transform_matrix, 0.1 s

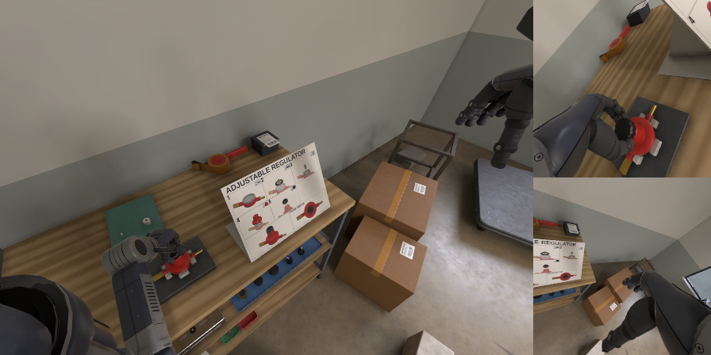R 480 -258 576, 0 0 -100, 100 0 0, 96, tips 15 -12 123, 21 106 124, 4 106 125, -13 107 122, -28 104 102. L 386 381 111, 0 0 -100, -96 -29 0, 33, tips 15 -22 124, 24 -71 125, 6 -71 125, -10 -42 56, -22 -41 52. Base. Head 12 44. Camera 113 16 780, 70 15 -70, 21 -98 0
right matrix: 0.000 1.000 -0.002 0.480 1.000 0.000 0.002 -0.258 0.002 -0.002 -1.000 0.576; gripper: 0.096; thumb: 0.015 -0.012 0.123; index: 0.021 0.106 0.124; middle: 0.004 0.106 0.125; ring: -0.013 0.107 0.122; little: -0.028 0.104 0.102
left matrix: 0.292 -0.956 -0.003 0.386 -0.956 -0.292 -0.003 0.381 0.002 0.004 -1.000 0.111; gripper: 0.033; thumb: 0.015 -0.022 0.124; index: 0.024 -0.071 0.125; middle: 0.006 -0.071 0.125; ring: -0.010 -0.042 0.056; little: -0.022 -0.041 0.052
base: 0.000 0.000 0.000
head: 0.211 0.769

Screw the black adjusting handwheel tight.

right matrix: 0.000 1.000 -0.001 0.481 1.000 0.000 0.001 -0.257 0.001 -0.001 -1.000 0.576
left matrix: -0.158 -0.987 -0.005 0.386 -0.987 0.158 0.000 0.383 0.001 0.005 -1.000 0.111; gripper: 0.019; thumb: 0.017 -0.053 0.114; index: 0.022 -0.056 0.121; middle: 0.006 -0.055 0.119; little: -0.022 -0.042 0.051
